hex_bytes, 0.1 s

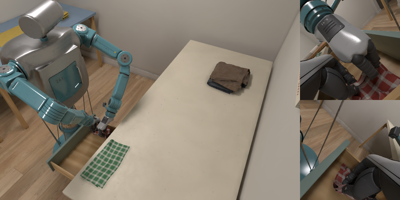R -354 1134 858, -8 99 -13, 51 15 85, 0, tips 14 36 124, 21 48 125, 5 49 126. L -296 1136 824, -8 99 -13, 50 15 85, 0, tips 15 -34 125, 22 -48 125, 8 -50 125. Base. Camera 1852, 0 71 71, 100 0 0

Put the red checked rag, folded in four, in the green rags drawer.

7FC7EF80B80C8077FCFFF8008008008008008008008008008007ED80D8137FE7FFFFF800800800800800800800800800800800800
